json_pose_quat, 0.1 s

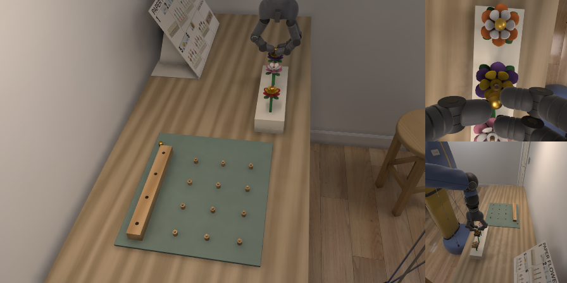R 665 -405 191, -1 0 -100, -98 -22 1, 4, tips 0 -16 158, 15 13 160, -15 9 159. Base. Camera 427 575 817, 31 -63 -71, -92 -39 -6
{"arm": {"position": [0.665, -0.405, 0.191], "rotation": [0.002, 0.781, -0.625, -0.006], "gripper": 0.004, "thumb": [0.000, -0.016, 0.158], "index": [0.015, 0.013, 0.160], "middle": [-0.015, 0.009, 0.159]}, "base": [0.000, 0.000, 0.000]}

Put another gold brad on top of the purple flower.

{"arm": {"position": [0.666, -0.409, 0.191], "gripper": 0.001, "thumb": [0.000, -0.015, 0.158], "index": [0.015, 0.009, 0.158], "middle": [-0.015, 0.008, 0.159]}}
